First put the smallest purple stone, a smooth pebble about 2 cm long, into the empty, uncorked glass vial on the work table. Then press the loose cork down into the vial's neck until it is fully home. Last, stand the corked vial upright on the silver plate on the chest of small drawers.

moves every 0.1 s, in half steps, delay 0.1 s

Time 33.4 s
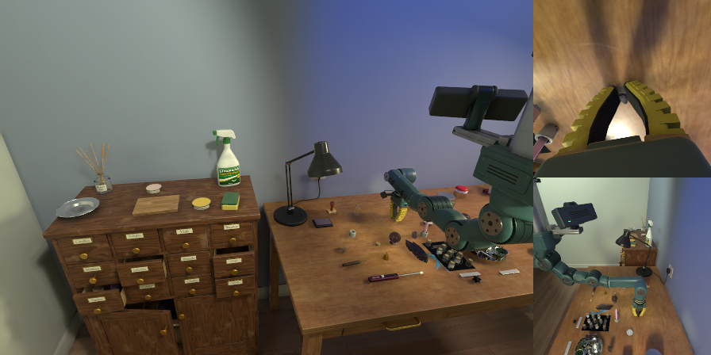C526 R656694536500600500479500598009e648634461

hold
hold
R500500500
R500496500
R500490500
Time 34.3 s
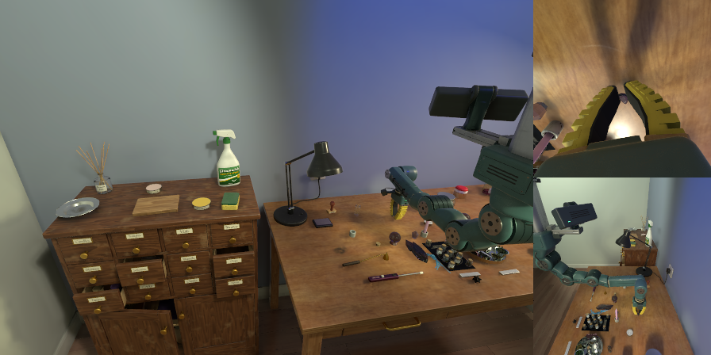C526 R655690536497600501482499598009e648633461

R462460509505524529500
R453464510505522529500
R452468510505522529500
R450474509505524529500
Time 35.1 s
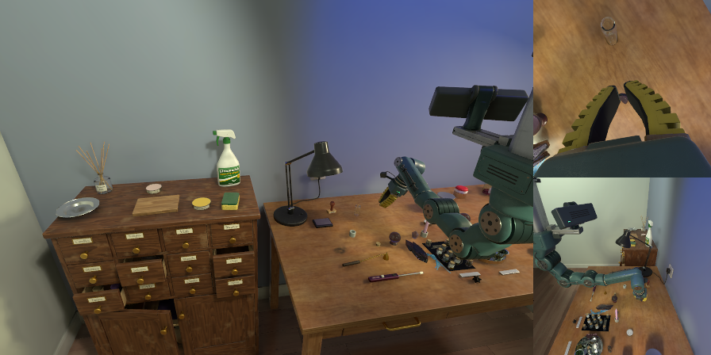C526 R635675541457588519522490597009e650635455

R445484512505524529500
R445486512507522530500
R445490512507522528500
R445492512507524528500
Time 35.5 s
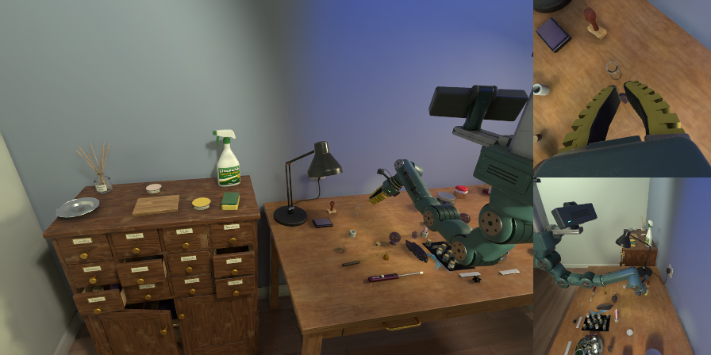C526 R622672543443576531541493591009e649640450

R445494512507524530500
R453506510506520525500
R466512508505516519500
R481508505504510513500
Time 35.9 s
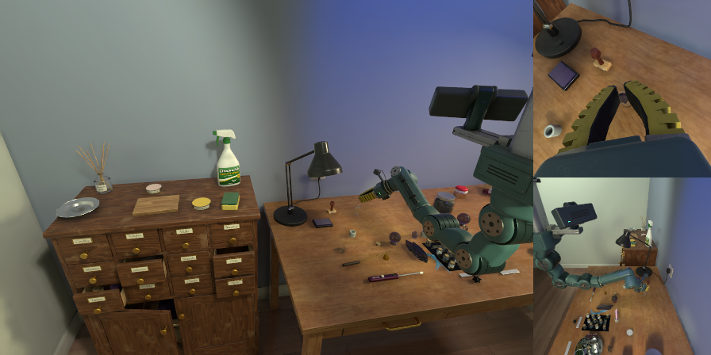C526 R611672546436563544556499583009e647645445

R496502501
hold
hold
R500516500
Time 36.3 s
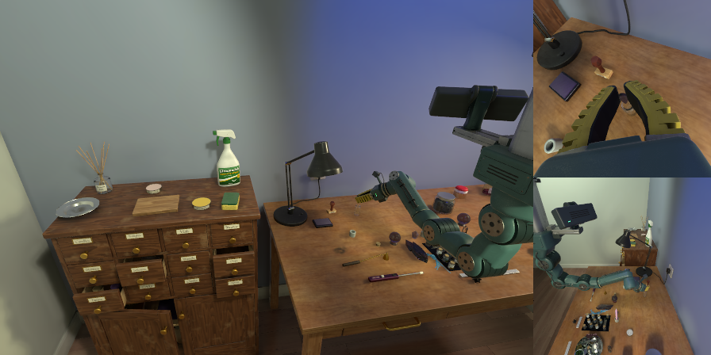C526 R610672546435560547559500581009e647646444

R500528502
R500528500
R500518500
hold
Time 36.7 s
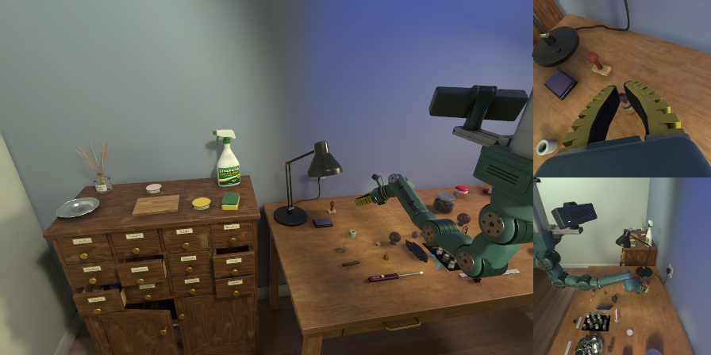C526 R610677546435560547558500581009e647648443

R500502500
hold
hold
R500500500500500500511
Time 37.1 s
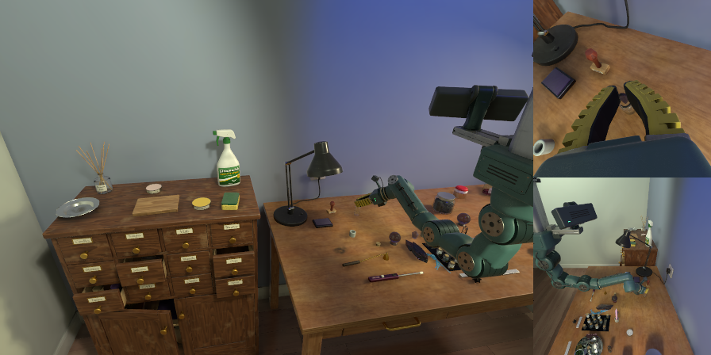C526 R610678546435560547558500581009e647648443

hold
hold
hold
hold
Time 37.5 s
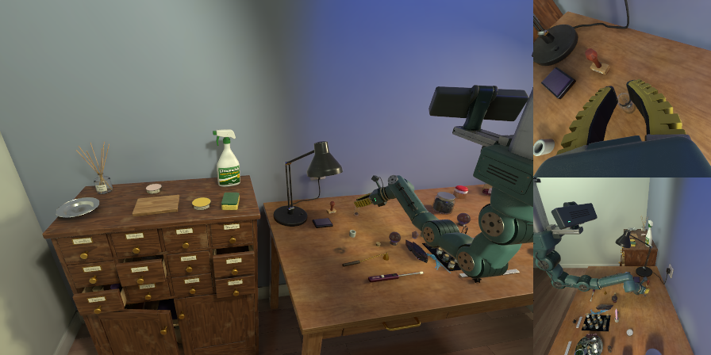C526 R610678546435560547558500581018e647648443

hold
R503482484491506494511
R504466466484512489500
R504468446480518484500
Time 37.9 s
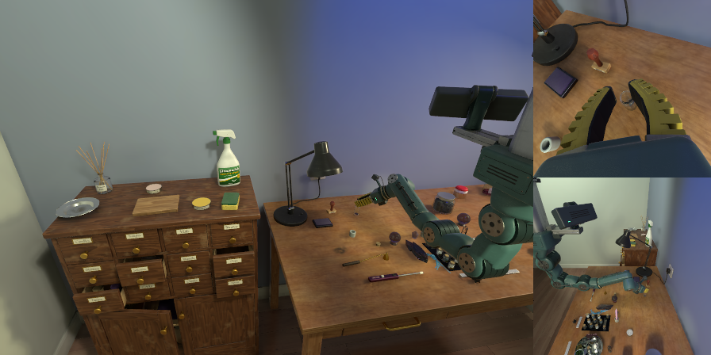C526 R610675544438564546561502579029e646647443

R507480428477520482500
R509488418475522481500
R511494417475522483500
R509500416475522483500
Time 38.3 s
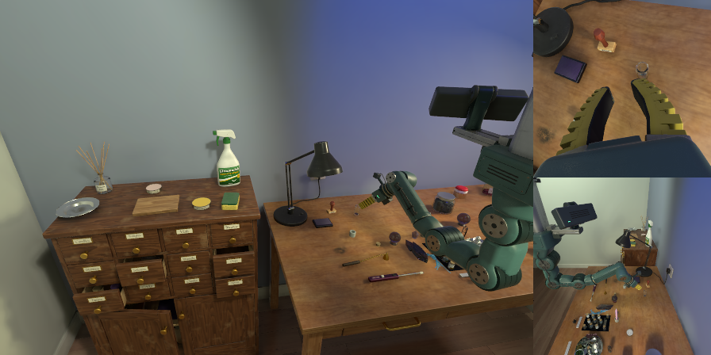C526 R612671528454578543573506568030e644648433

R509504416473522481500
R509508416473522481500
R509512416475522481500
R509516416473522481500
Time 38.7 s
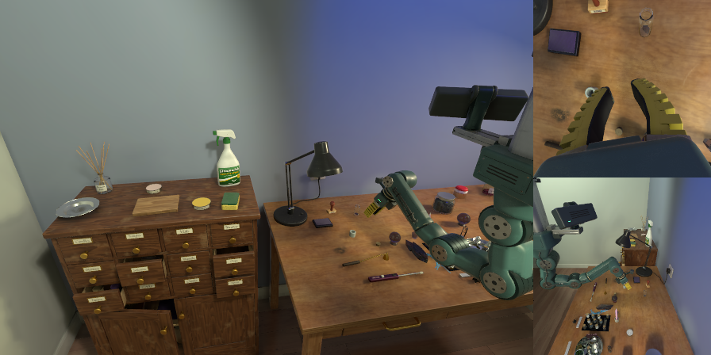C526 R614673508474591532586506551030e643649421

R509520418473522481500
R508528422473520481500
R510536425475520483500
R508538447478518486500
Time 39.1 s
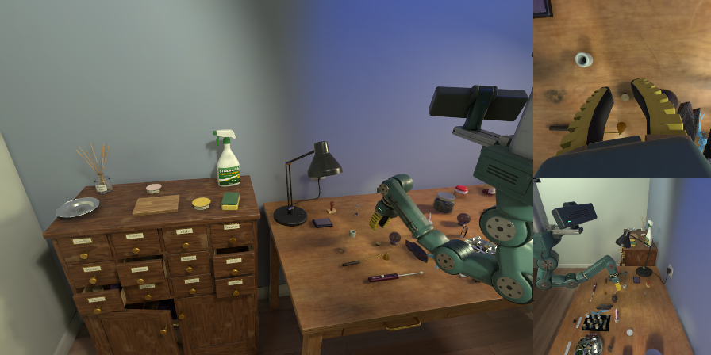C526 R616678491491598517593503536030e643650415

R504536468484512489500
R500520488491506494500
R501506496496502497500
hold
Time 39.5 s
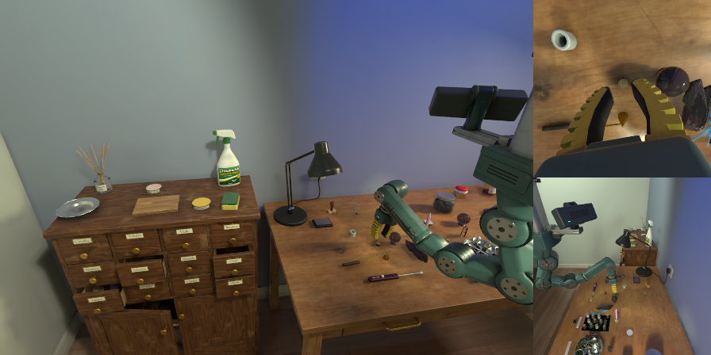C526 R617683486497599510595500530030e642651414

hold
R500516498
R498532500
R498540500
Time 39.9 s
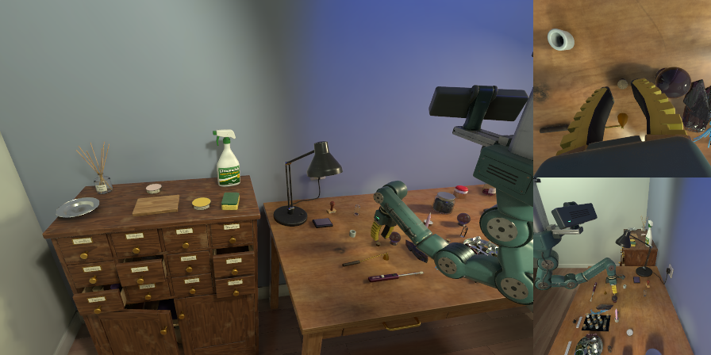C526 R617685486497600509595500530030e642651414

R500538500
R500530500
R500520500
R500510500
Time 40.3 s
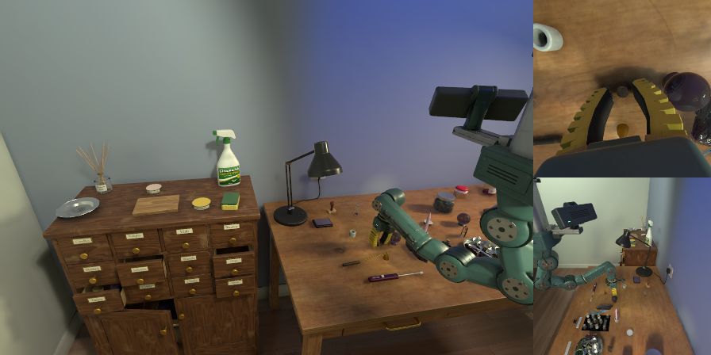C526 R617693486497599510595500530030e643653413

hold
hold
hold
R500500500500500500477
hold
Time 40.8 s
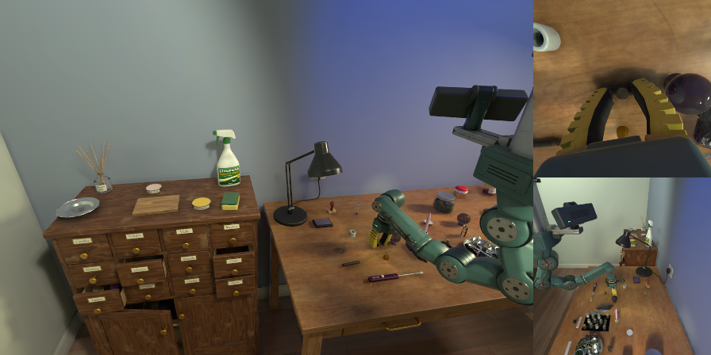C526 R617694486497599510595500530030e643654413

hold
hold
hold
hold
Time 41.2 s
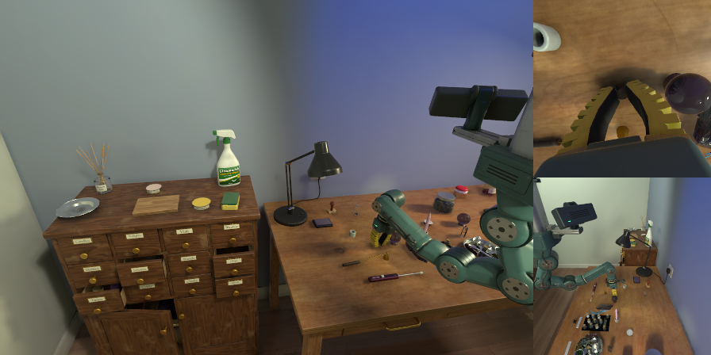C526 R617694486497599510595500530012e643654413

hold
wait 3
R498478510
R498454522
R493440550
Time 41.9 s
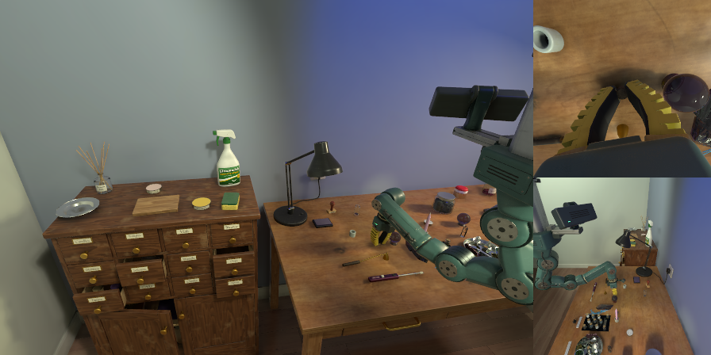C526 R616689489497599510595500530012e642652415

R493440570500502500500
R490442588
R491452596
R490460600
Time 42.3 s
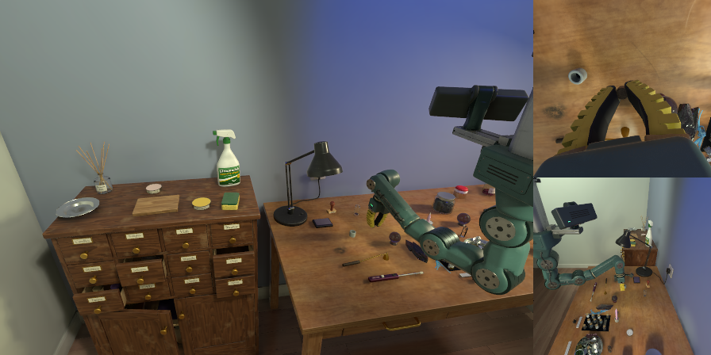C526 R614677507497600509596500529012e635643433

R490466602502502500500
R488474601
R488480601
R489488594502502500500
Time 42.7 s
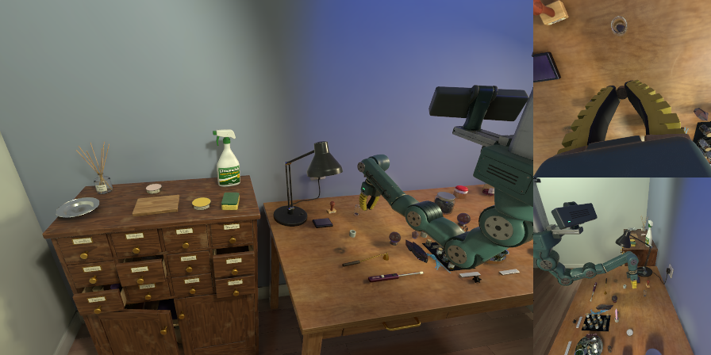C526 R612670529497600509596500528012e629628452

R491494584
R492502568
R495512552
R497516530
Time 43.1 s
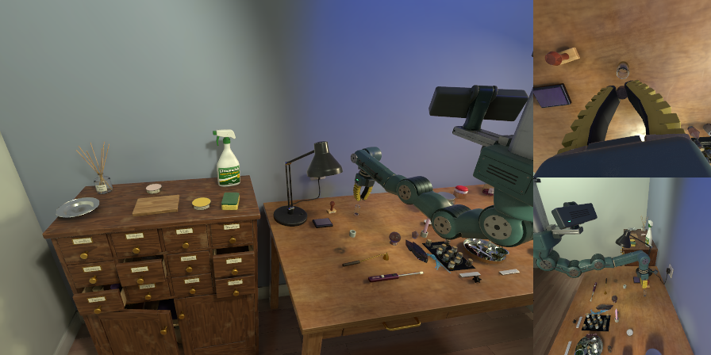C526 R611670544497600509596500527012e626614465

R498510512
hold
hold
hold
